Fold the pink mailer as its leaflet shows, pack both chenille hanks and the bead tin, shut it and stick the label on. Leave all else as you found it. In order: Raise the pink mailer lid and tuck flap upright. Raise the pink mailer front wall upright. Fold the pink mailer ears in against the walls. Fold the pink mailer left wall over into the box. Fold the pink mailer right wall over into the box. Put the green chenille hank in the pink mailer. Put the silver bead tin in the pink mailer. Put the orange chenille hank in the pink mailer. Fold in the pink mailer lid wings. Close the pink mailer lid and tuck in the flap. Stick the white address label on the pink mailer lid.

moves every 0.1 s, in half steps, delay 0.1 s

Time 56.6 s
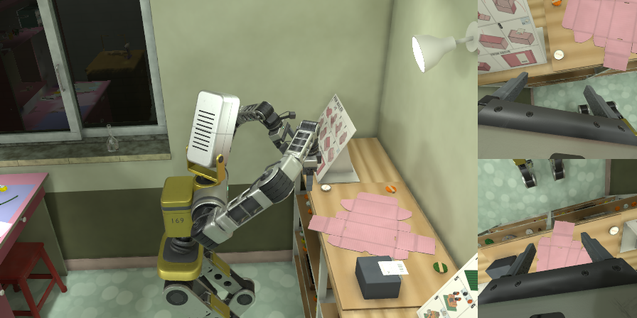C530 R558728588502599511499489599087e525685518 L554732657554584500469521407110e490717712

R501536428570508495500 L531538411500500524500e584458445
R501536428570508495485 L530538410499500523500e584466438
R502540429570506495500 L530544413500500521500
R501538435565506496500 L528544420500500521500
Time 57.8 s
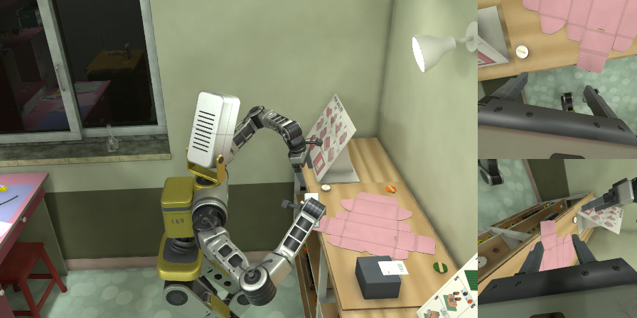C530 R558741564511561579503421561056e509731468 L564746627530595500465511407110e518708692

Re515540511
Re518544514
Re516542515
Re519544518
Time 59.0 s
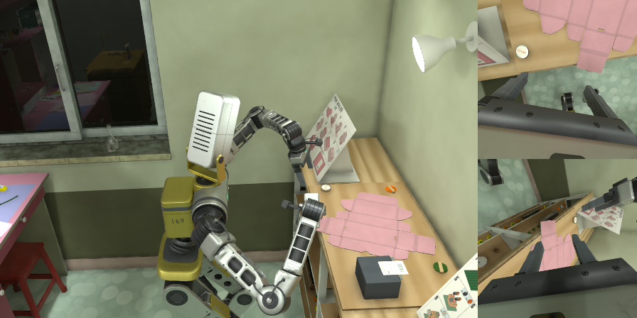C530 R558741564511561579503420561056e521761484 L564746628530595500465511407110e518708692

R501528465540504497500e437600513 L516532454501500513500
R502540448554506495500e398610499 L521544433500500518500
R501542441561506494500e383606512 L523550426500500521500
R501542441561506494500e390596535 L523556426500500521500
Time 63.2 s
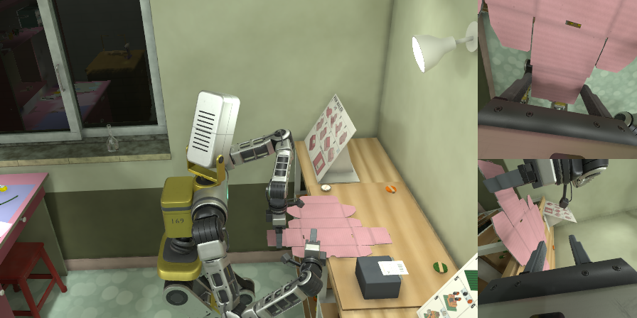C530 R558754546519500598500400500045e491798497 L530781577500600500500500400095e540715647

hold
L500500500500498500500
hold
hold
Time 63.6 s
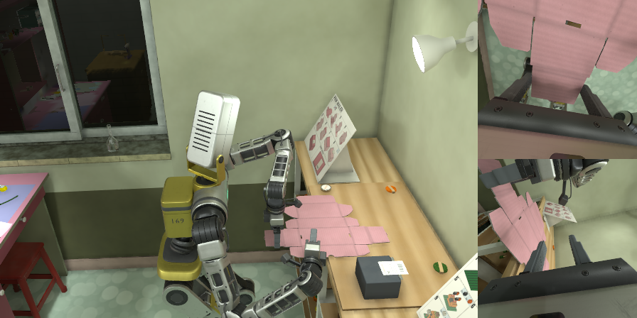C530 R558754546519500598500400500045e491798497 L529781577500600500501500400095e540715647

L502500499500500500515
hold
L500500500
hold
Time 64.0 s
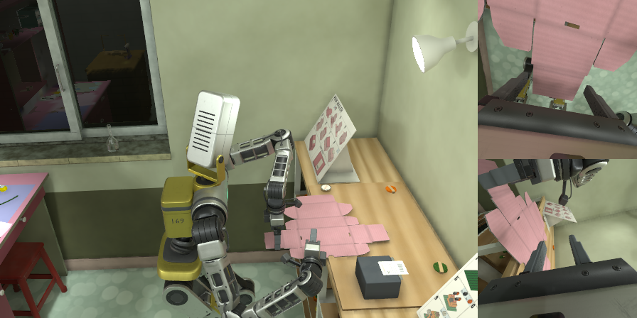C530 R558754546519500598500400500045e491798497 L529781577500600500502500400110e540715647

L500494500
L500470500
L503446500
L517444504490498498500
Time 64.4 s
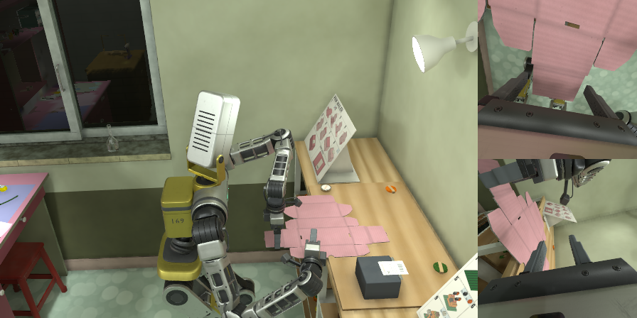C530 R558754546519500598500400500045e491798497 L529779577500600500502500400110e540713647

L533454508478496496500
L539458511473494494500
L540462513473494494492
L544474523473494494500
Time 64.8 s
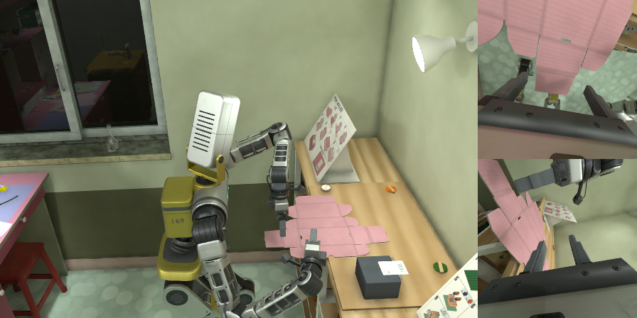C530 R558754546519500598500400500045e491798497 L534768578503599487504487401110e538711657

L547490536473494494490
L548498543473494494500
L547498541473496494493
L547498541473496494500
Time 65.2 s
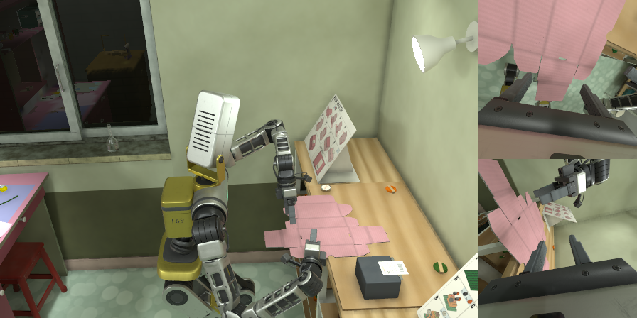C530 R558754546519500598500400500045e491798497 L544764585508594468507467406095e534717674

L545500543473494494493
L547502544473494494500
L545500546472494492485
L549498558462492490500e430546578
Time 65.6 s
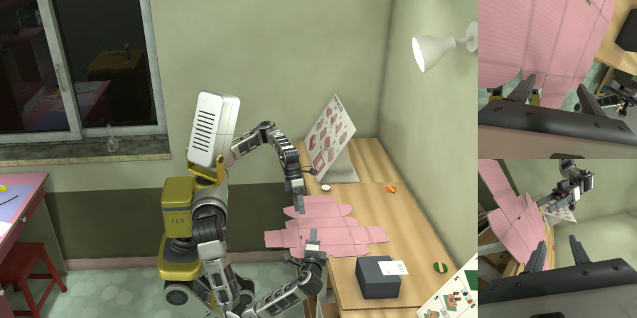C530 R558754546519500598500400500045e491798497 L554764594514585450509448415081e526726690

L549498577451490490486e407552585
L535498589447488488500
L517496589447488488486
L502494584450490488500
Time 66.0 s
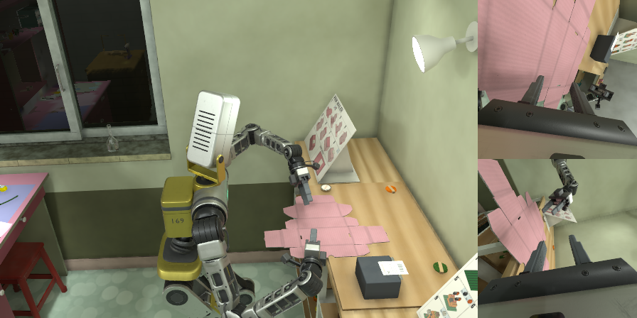C530 R558754546519500598500400500045e491798497 L564764609524563426510423437052e507736707

L496494581453490488496
R502506499 L488496577455490489500
R500516497 L484496575457490490500
R498526494500500500496 L480500574457492490500
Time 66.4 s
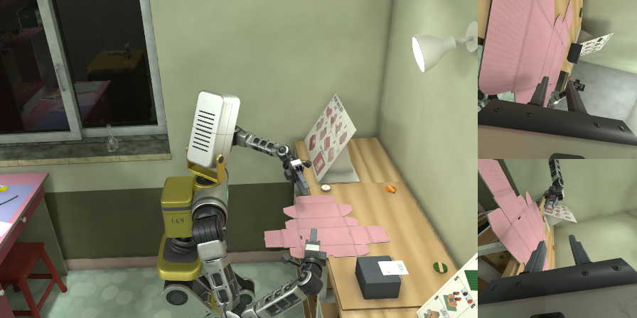C530 R558754546519500598500400500045e490798497 L563763625533535412507406466034e484741716

R498538491 L474516573460494490500
R498548489 L467532566468494491500
R498554489 L468542539482494495500
R499556490500500500495 L468546512
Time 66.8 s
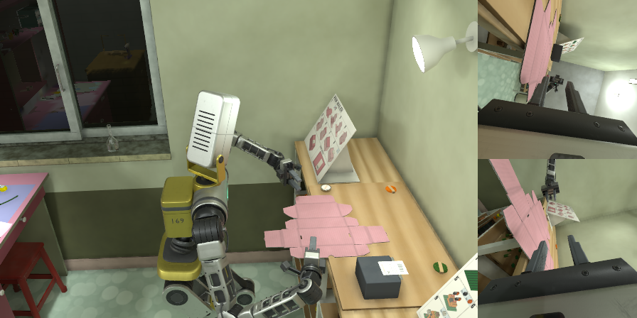C530 R558762544519500598500400500041e486799499 L557766643541503409501400497034e472737717

R499556493 L465548499
R500554497 L469548495
R501554504 L488546484
R503550516 L511538470
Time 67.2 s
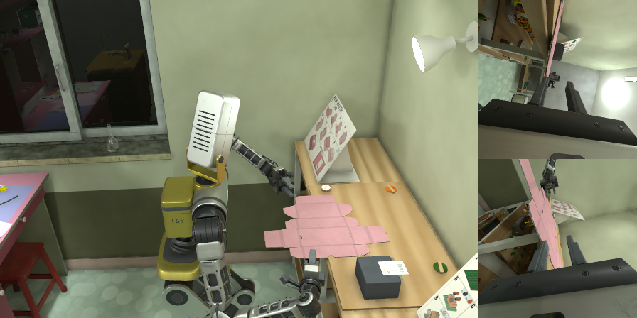C530 R558774542519499598500400500036e482802501 L550777644542500409500400500034e471737717

R506532532 L521522455
R508516543500500500497 L525506446
R507506539500500500497 L527498442
R505502527 L525498449
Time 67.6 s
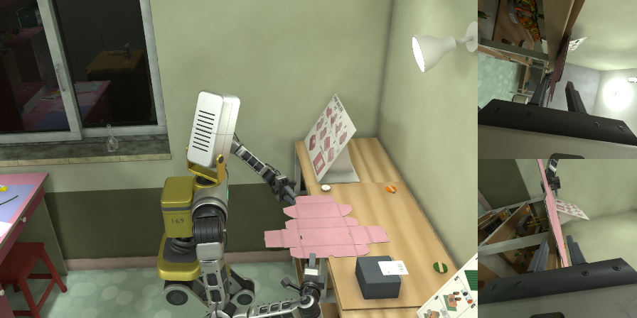C530 R559781548519499598500400500033e481803505 L554782635542500409500400500034e477745716

R503500513 L513498470
L503500492
hold
hold
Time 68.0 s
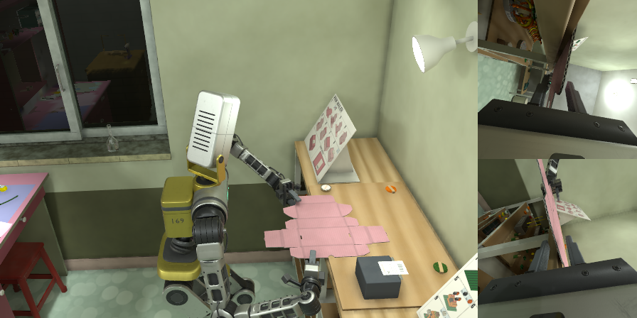C530 R560782552519500598500400500033e481804506 L557782628542500409500400500034e481749715

hold
hold
R502500511500500500495 L503500492500500500494
R504500520500500500489 L507500481500500500488
R505500524 L510500475
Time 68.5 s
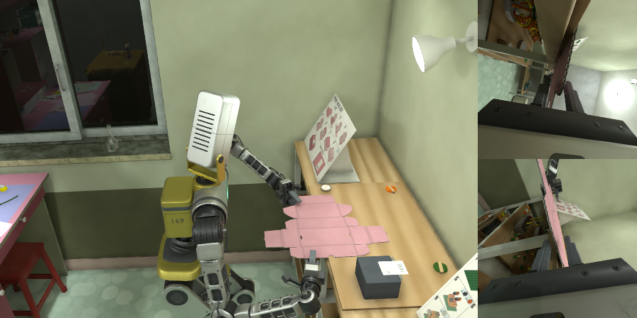C530 R560782554519499598500400499022e481804507 L557782627542500409500400500022e481749715

R505500524 L510500478
R503500516 L505500488
hold
hold
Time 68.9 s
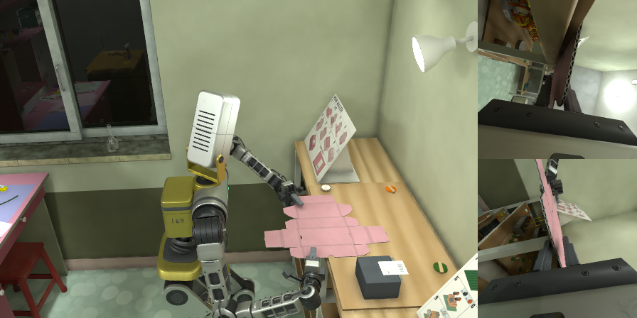C530 R561782557519499598500400500022e482805509 L559782624542500409500400500022e484752714

R500500500500500500478 L500500500500500500478
hold
hold
hold
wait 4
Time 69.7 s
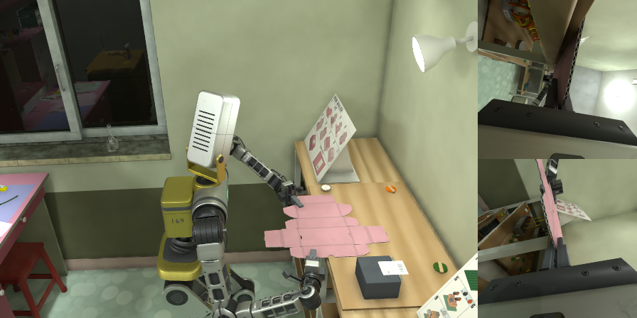C530 R561782557519500598500400500003e482805509 L559782624542500409500400500002e484752714

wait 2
R500496500487500501500
R500494500473500500500e517488474
R500490503456500499500
R500488503443500499500
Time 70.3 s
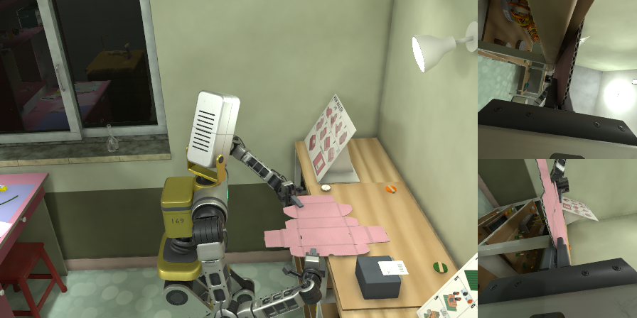C530 R561781557519513597500401513003e484803506 L559782624542500409500400500002e484752714

R500488506436498500500e560454444
R501490507435498499500e574448457
R498490510435498499500e583442467
R499490511436498500500e589438480
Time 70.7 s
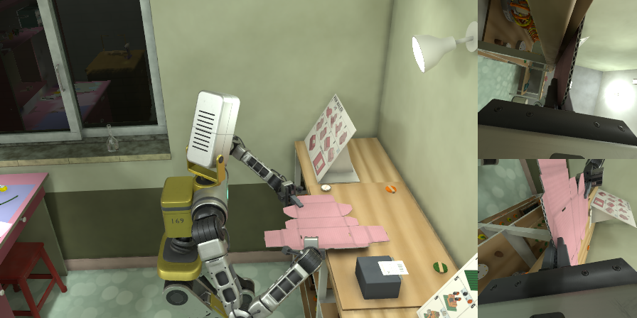C530 R561778559520554581499417556003e496794495 L559782624542500409500400500002e484752714

R498492513436498500500e594426486
R499494514436498500500e594408486
R499496514436498500500e594396495
R499496514438498502500e590392514
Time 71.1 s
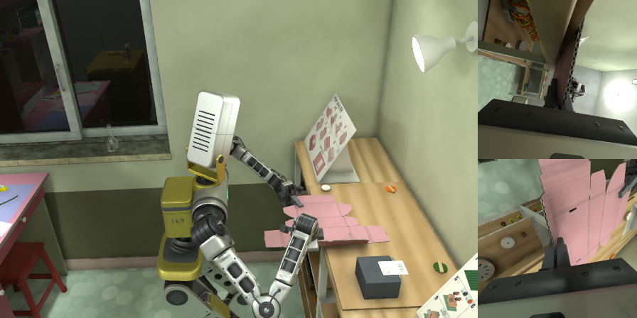C530 R561776561521586547499452588003e515778491 L559782624542500409500400500002e483752714

R499498514438498502500e584394535
R499500514438498502500e575398549
R499502514438500502500e565402562
R498504515438500502500e556396576
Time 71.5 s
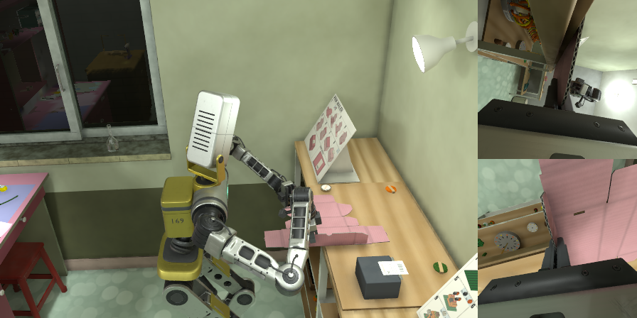C530 R561775564521598504498497600003e533755497 L559782624542500409500400500002e484752714

R498506515436498500500e544386581
R499508514436500500500e531382593
R499510511439500500500e517396607
R499510511441500499500e504416614
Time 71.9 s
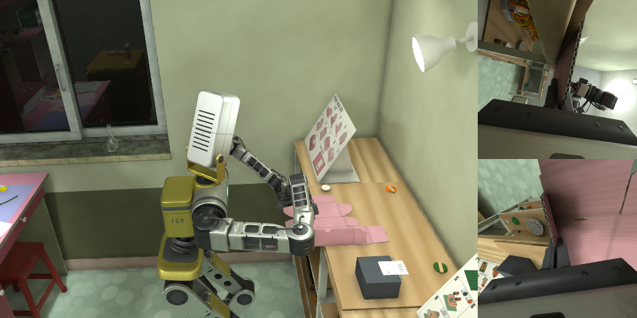C530 R561775567521588458499543590003e543731515 L559782624542500409500400500002e484752714

R501510507452500500500e496442602
R500508503466500501500e492464573 L500498500501500502500
R500502497494500500500e492468521 L499486498511500501500
R500498494517500501500e492466475 L500472497524500500500
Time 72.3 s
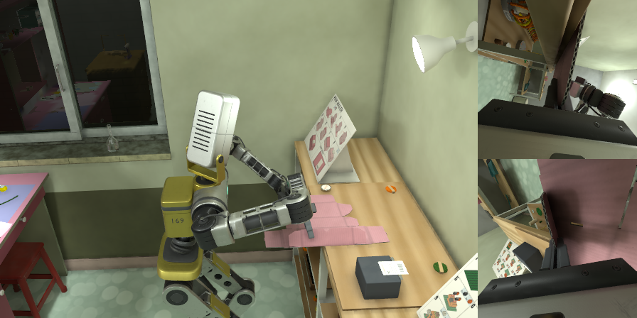C530 R561777569522571433499568573003e543717536 L559781623542502409500400498002e484752714

R501498492528500499500e489462454 L500464494530500501500
R499498493530500501500e486462451 L500464494530502501500
R500498494530500501500e486470448 L499466493528502502500
R500498494530500501500 L498466491530502501500
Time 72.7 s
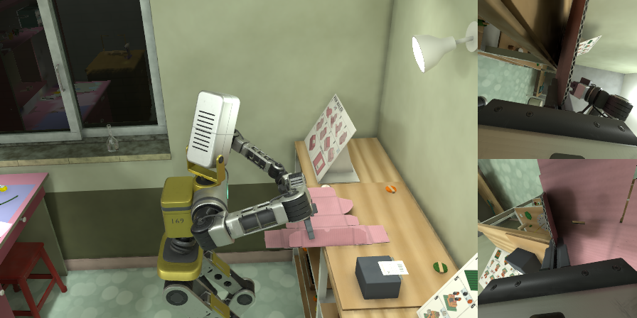C530 R561776568522584450499552586003e540709528 L559774622542521412500403477002e483744716

R500498494530500501500 L498468489530502501500
R500498494530500501500 L500468484531502502500
R500498494530500501500 L500468482531502502500
R500498494533500501500 L499468477532502504500
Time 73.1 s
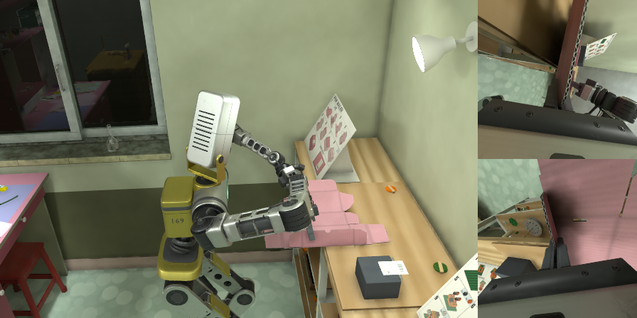C530 R561775566522593469499532595003e538708515 L559767620542540419500410456002e484737716

R502500493544500501500 L498464467542502503500
R502500490557500501500 L499456456554502504500
R502502490562500501500 L501454443559502504500
R502502490562500501500 L500458436559502504500
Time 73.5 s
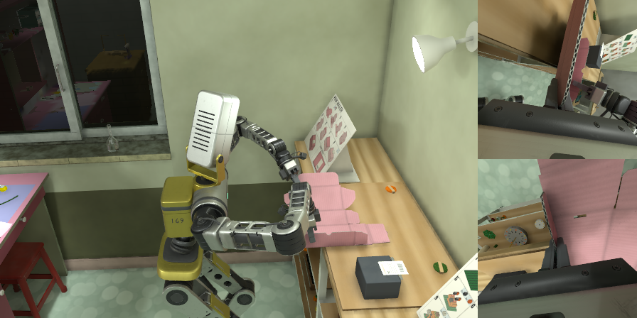C530 R561775563521598501498499600003e532713496 L559757615542566438502431428002e496728712

R502504493552500502500 L500464431558502502500
R502504496537500502500 L499472429558502502500
R500502500520500501500 L501478428558502502500
R501502502 L499486429556502504500
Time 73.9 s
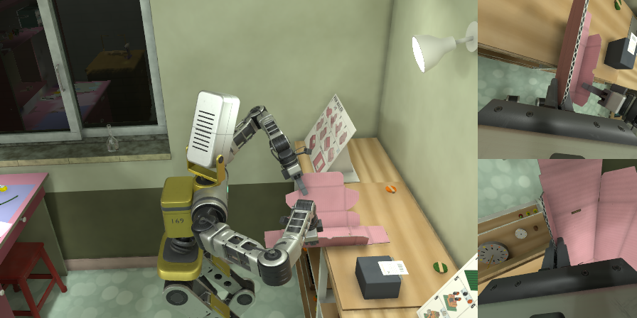C530 R561775561520592533498467594003e521723478 L559750601542587473502469405002e519707691

L498492440545500503500
R500500506500502500500 L499498456531502502500
R496492514500512500500 L504492483515512502500
R490484522500522500500 L509484508504524502500
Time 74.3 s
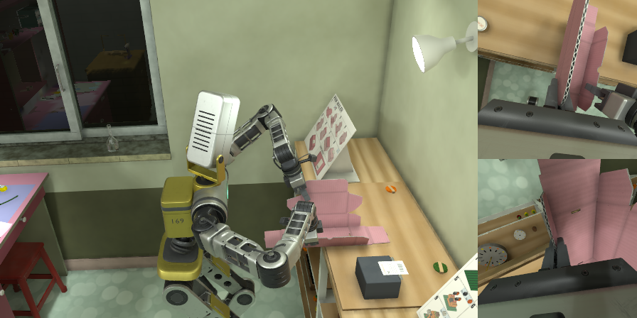C530 R561775562521592533500466594003e520724477 L560747591541591500501500400002e528694663

R483476536502536499500 L517480528498538501500
R476476548502548499500 L520482538498548501500e486524568
R472482559502554499500 L518486542498552501500e483530571
R470490563502554499500 L517492544498554501500e484536567
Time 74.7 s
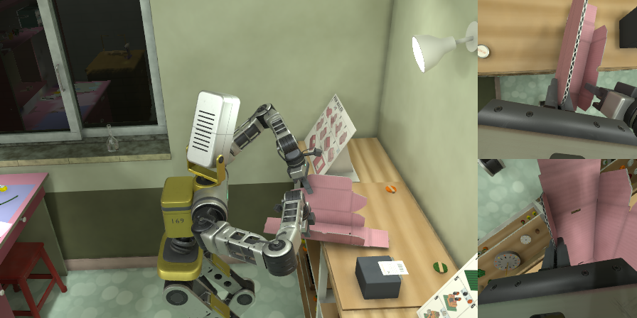C530 R556771570529592526527466590003e525719483 L564743597539591489472501404002e526697672

R473496566502554499500 L517498541498554501500
R476498566500554497500 L517502541498554501500
R479498567500554497500 L518502535498554501500
R484498567500554497500 L519502531500554503500
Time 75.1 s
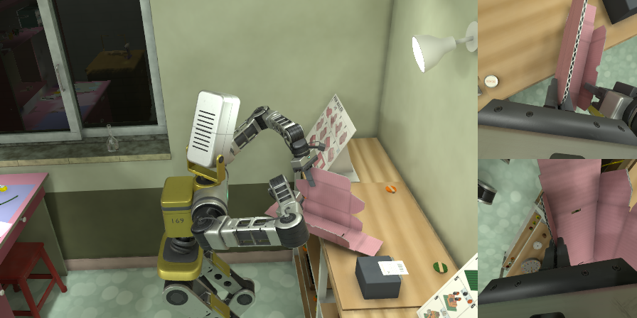C530 R550770584537592512560466572003e535711503 L568742607532591474436501423002e523705685

R492498563502554499500 L525504523500552503500
R500498558500552497500e507480603 L529504517500552503500
R511500552500552497500e499484594 L535504507500552503500
R521500545499554498500e494486585 L541504498501554502500
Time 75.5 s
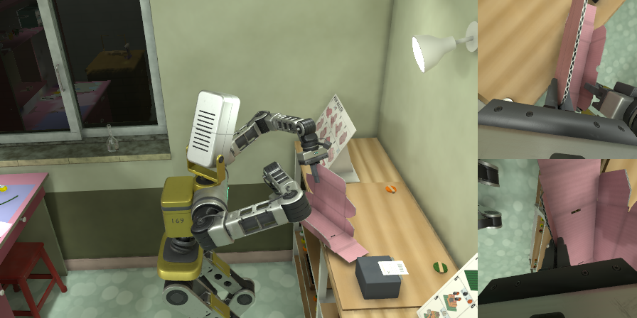C530 R549770597539592498583466543003e539707526 L574742611520591464411501454002e523712688

R536500535499554498500e492492573 L551504485501554502500
R548504524499552498500e495502561 L558506476501552502500
R560512511499550498500 L565516465501550502500
R569518503499548498500 L571522457501548502500
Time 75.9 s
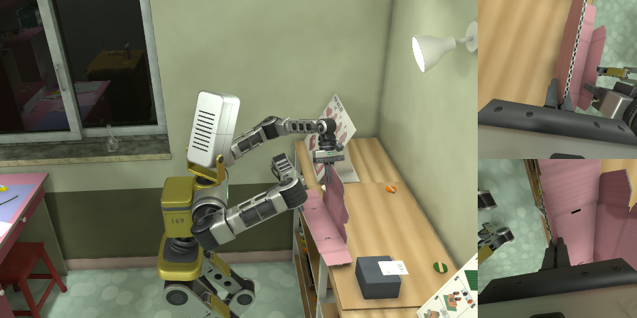C530 R557771605535592483594466508003e538706542 L585743608504591459400501492002e531715679

R567520495499540498500 L565526456501540502500
R560520490499532498500 L555524460501530502500
R542514490499520498500 L536520471503520500500
L515516487
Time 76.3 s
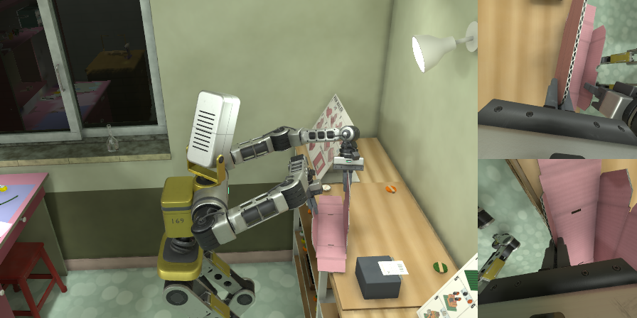C530 R570775604528592474592466482003e539711548 L598747599493591459402501519002e540717655

R504502499499502498500
R502502499499500498500
L498506501
hold
R502502499499500498523
hold
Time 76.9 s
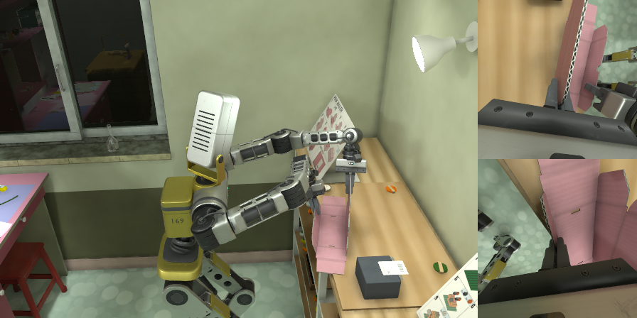C530 R571775603528592473592466480003e539712549 L599748598493591460402501521002e541717650

R500500500
R488474505
R475438508500500500507 L498506501501500502500
R468428494511500498500
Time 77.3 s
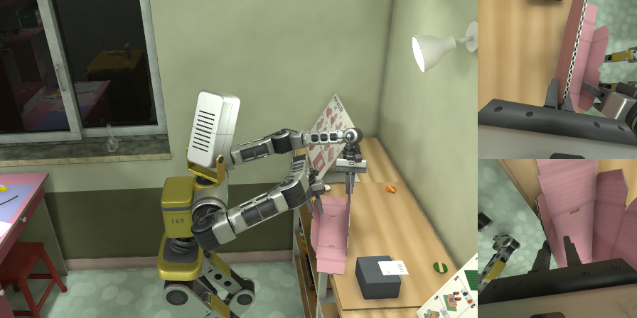C530 R571773603529592472592465480026e539711549 L600748598492591460402501521002e541717650

R465442469529502496517
R466458450543502494500
R468468443549502492518
R473476439552504492500
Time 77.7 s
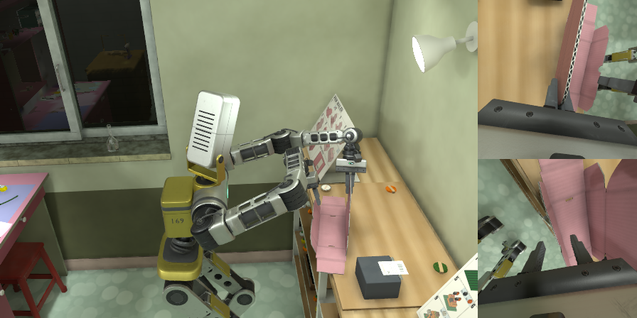C530 R564760598532594489590467473050e538703532 L600748599493591459402501521002e541717650

R477482435553504494517
R486492432552504492500
R495500430552504492518
R502506429550504493500
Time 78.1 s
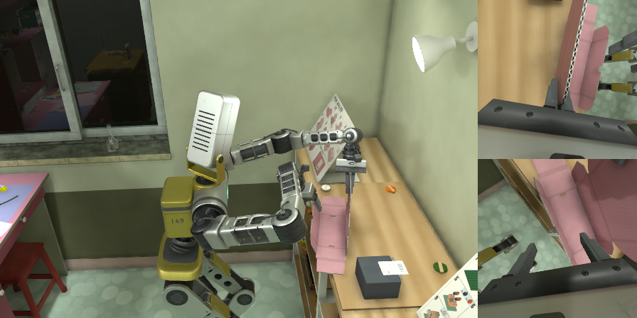C530 R559756584538589525587474459085e532708499 L600748599493591460402501521002e541717650

R506508428550504493507
R506510428552504492500
R505508427552504492500
R508518430549504492500
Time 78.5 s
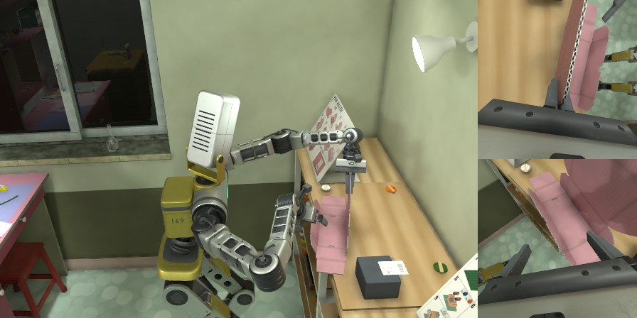C530 R559758569544571555585487449110e512725471 L600748599493591460402501521002e541717650

R511534437546502492500
R512558453532502494500
R514580474513504497500
R529570488503500500500
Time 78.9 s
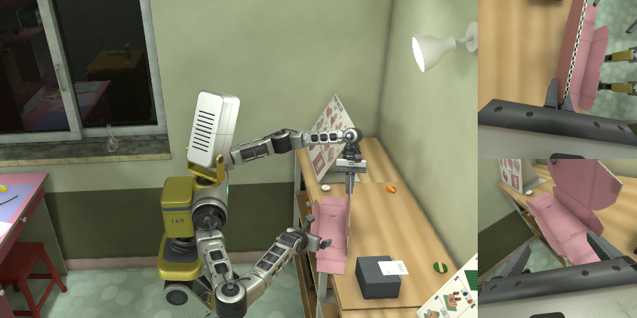C530 R561765556548548573583499445110e489736460 L599748599493591460402501521002e541717650

R555534489500496500500
R566508487500494500500e543500513
R563498490500492500500
R550498491499490498500
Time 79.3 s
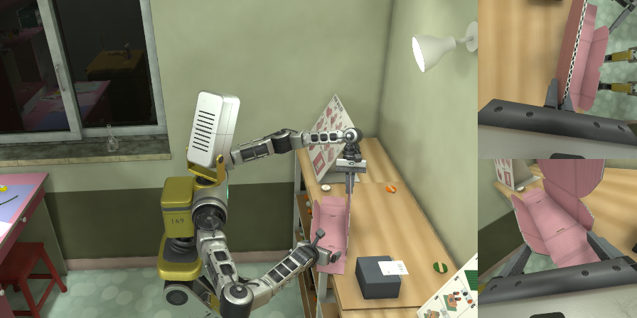C530 R571774553547547575584500447110e495738461 L600748599493591460402501521002e541717650

R539500493499492498500 L497506500
R523500496500496500500
R510500499500498500500
hold
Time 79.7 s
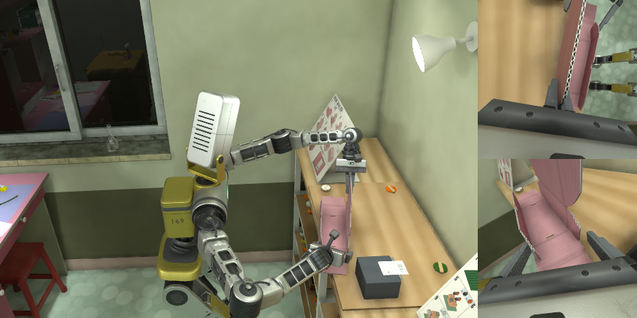C530 R579774552542547578588500452110e500739464 L600748599493591459402501519002e541718651

hold
R503500500500500500500
R505500512500490500500
R508500527500478500500
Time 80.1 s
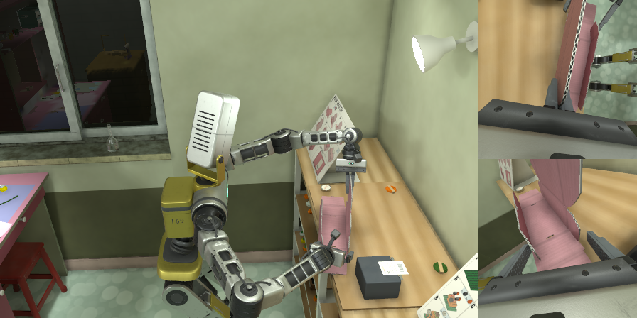C530 R579774552541547578589500454110e501739464 L600748599493591459402502519002e541718651

R507502542500472500500
R504506550500472500500
R502510554500478500500
R502514554500484500500
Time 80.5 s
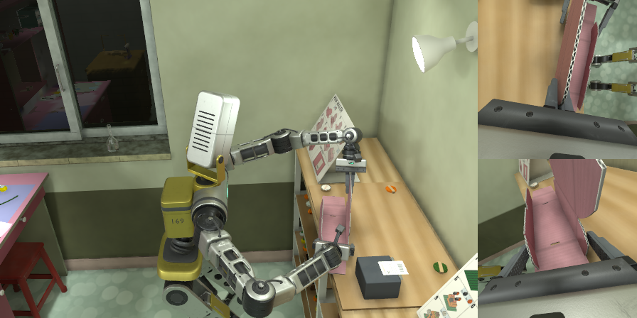C530 R580774560524547585596500472110e509742468 L600748599493591460402502520002e541718651

R501516550500490500500
R502516541
R501510523
R501504507
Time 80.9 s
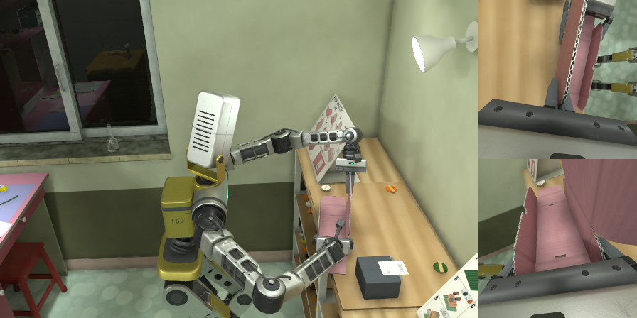C530 R580777570519547586598500479110e516745474 L600748599493591460402501520002e541718651

hold
hold
R500500500500500500492 L499504498503502503528
L500500503
L503494519
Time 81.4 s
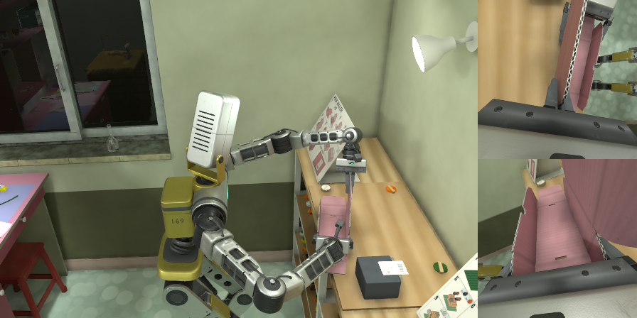C530 R580777570519547586598500478106e517745474 L600748599492591460402501520002e541717650

R500500500500500500490 L506484540500500500500
L506478564
R500502500500500500505 L500476579500498500508
L488484574500492497500
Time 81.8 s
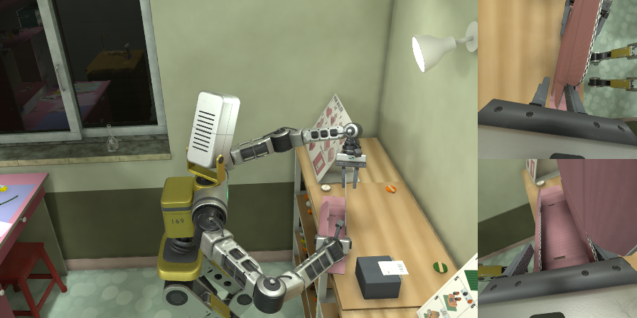C530 R581777570519547586598500478098e517745474 L601745607492591460402500521030e540716652

L473496561500484494500
R500500500 L464506553499478493532
L457520548498474491500
L449538542499472490534e443522608
